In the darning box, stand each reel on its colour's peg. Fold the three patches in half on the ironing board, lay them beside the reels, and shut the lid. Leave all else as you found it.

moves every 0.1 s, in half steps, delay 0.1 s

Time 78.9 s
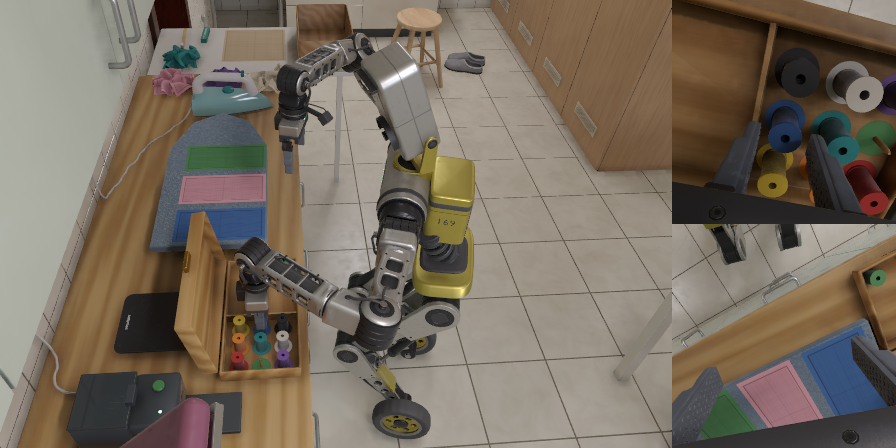C545 R477720533500600500481500402110e514678593 L460769445500600500507500400040e522721409

L512482542
L517492556
L518498560
L519500563
L519500563
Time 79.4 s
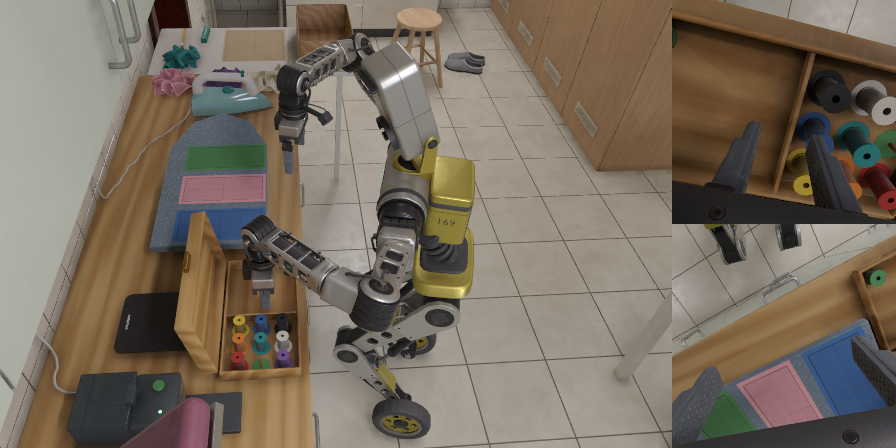C545 R477720533500600500481500402110e514678593 L463764456500600499507499400040e520711412

L519500563
L517500562
L517500562
L519500563
L519500563
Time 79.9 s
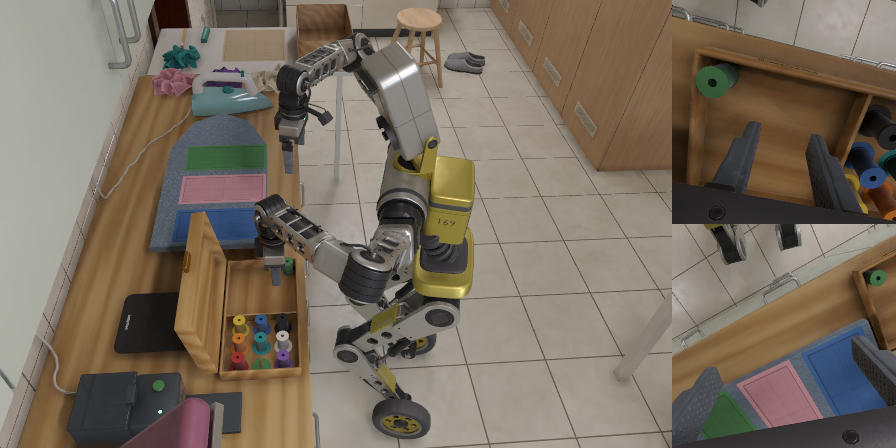C545 R477720533500600500481500402110e514678593 L468764473500600499507499400040e515699420

L518500560
L515508553
L512518542
L506530524
L502538509
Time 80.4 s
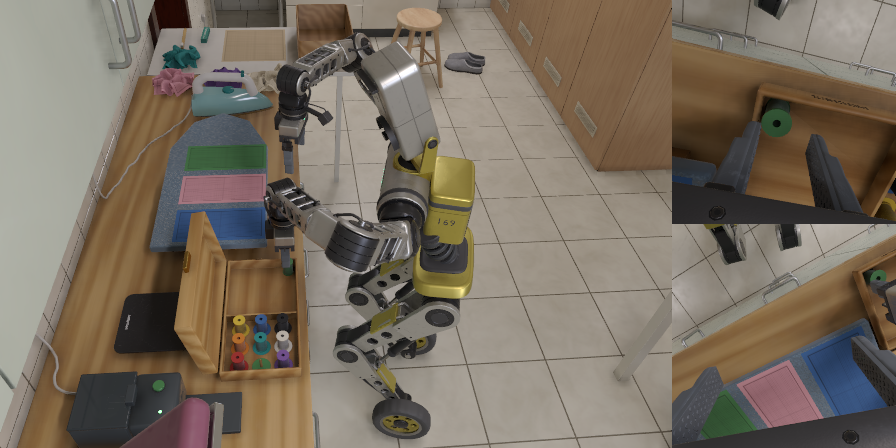C545 R477720533500600500481500402110e514678593 L472766489500600499507499400040e509690430

L500532500
L500522500
hold
L500504500
hold
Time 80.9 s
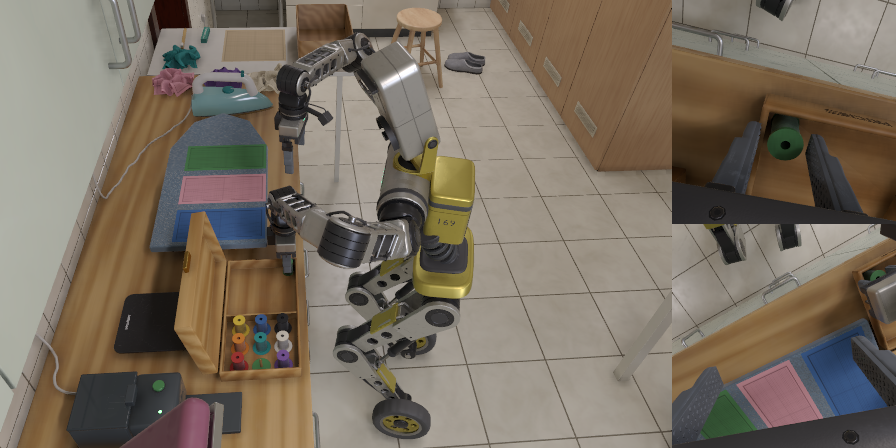C545 R477720533500600500481500402110e514678593 L473773490500600500507500400040e505691432

hold
L500502500500500500483
hold
L500502498
hold
L500502498500500500494
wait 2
